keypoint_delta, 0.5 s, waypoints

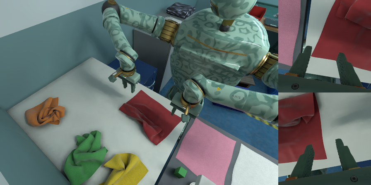R -34 526 429, 2 100 1, -80 1 59, 42. L 204 524 266, -1 100 -1, -80 0 59, 48. Base. Camera 1405, 3 79 61, 100 -4 0

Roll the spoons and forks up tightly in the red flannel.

R523510435566494494493495570 L524529575433490477480490423 B500500500
